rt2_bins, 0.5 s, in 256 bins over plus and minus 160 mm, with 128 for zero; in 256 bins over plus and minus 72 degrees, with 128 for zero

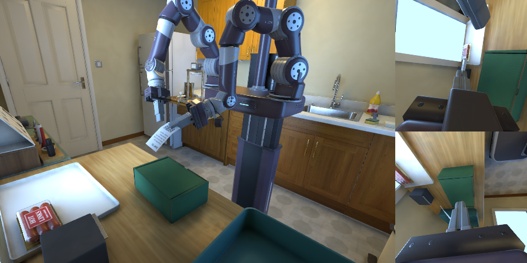R 442 -112 249, 20 46 -87, -97 -1 -23, 0. L 461 7 253, 88 -29 -39, -40 0 -92, 0. Base. Camera 827 537 469, -63 -70 -34, -75 66 4

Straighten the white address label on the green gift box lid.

0 130 125 127 128 128 128 255 130 125 127 128 128 128 255 117 148 130
